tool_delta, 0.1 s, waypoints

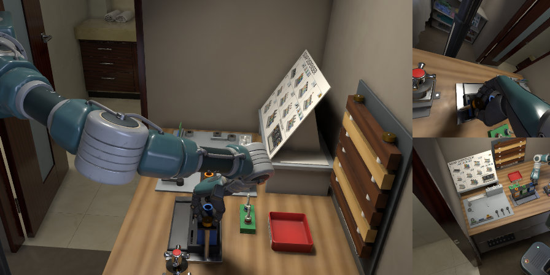R 19 610 715, 0 100 0, -79 0 61, 19, tips 12 29 124, 24 65 125, 6 62 124, -9 40 63, -21 39 56. Base. Camera 750, 1 47 88, 100 -2 0

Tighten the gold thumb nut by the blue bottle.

R503501500500500522503t502498500i500502500m501502500r500500501l500500500 B500500500
